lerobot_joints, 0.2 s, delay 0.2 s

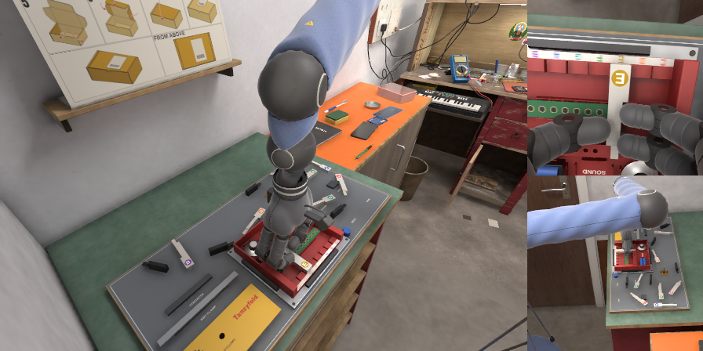R joints 96 25 -112 107 -70 -1 107, 700 -55 46, 1 0 -100, 44 90 0, 6, tips 0 -16 159, 15 13 160, -15 13 161. Torso joints 704. Camera 629 293 524, 25 -75 -60, -96 -29 -4
{"j1.pos": 96.4, "j2.pos": 24.9, "j3.pos": -112.1, "j4.pos": 106.9, "j5.pos": -70.0, "j6.pos": -0.6, "j7.pos": 106.7, "grip.pos": 4, "thumb_x.pos": 0.0, "thumb_y.pos": -15.7, "thumb_z.pos": 159.1, "index_x.pos": 15.2, "index_y.pos": 12.9, "index_z.pos": 160.4, "middle_x.pos": -15.2, "middle_y.pos": 12.8, "middle_z.pos": 160.6, "t1.pos": 703.8}

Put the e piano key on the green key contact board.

{"j1.pos": 96.4, "j2.pos": 24.8, "j3.pos": -112.1, "j4.pos": 106.7, "j5.pos": -70.0, "j6.pos": -0.6, "j7.pos": 106.6, "grip.pos": 10, "thumb_x.pos": 0.0, "thumb_y.pos": -20.7, "thumb_z.pos": 159.2, "index_x.pos": 15.2, "index_y.pos": 17.7, "index_z.pos": 160.3, "middle_x.pos": -15.2, "middle_y.pos": 17.7, "middle_z.pos": 160.5, "t1.pos": 703.8}
